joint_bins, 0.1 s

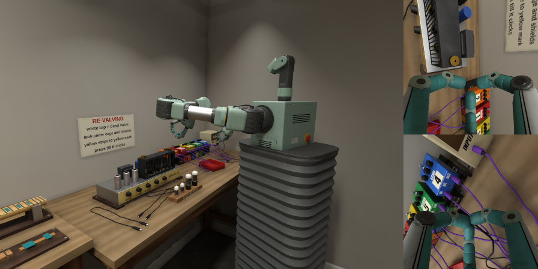R joints 97 36 -115 78 -112 40 23, 717 -215 131, 59 22 -78, -73 -26 -63, 2, tips 0 -9 127, 9 2 132, -9 2 132. L joints 100 49 -92 127 114 -141 -2, 512 316 261, 51 45 -74, 41 62 67, 19, tips 0 18 132, 16 -9 132, -15 -9 132. Torso joints 420. Base. Camera -562 928 482, 79 -59 -17, -60 -80 1

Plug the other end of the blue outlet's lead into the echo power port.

129 125 125 128 121 130 132 0 128 128 128 128 128 128 128 128 128 129 127 127 125 132 128 126 35 128 128 128 128 128 128 128 128 128 128 128 128 128
